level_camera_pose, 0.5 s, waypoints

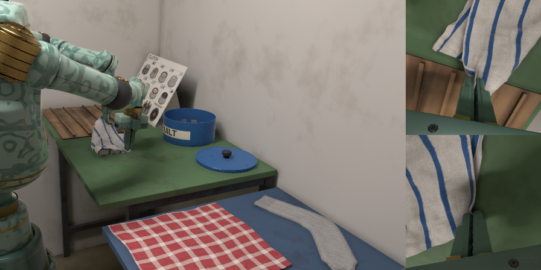R -233 522 1357, -9 99 -5, 82 10 57, 2. L -343 455 1493, 0 100 0, -80 0 -60, 2. Base. Camera 537, 2 32 95, 100 -7 0
R442630589491599495582510557002 L414614623500600500420500440002 B500500500

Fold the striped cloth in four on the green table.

R442627587491599495582510557000 L415611622500600500420500440000
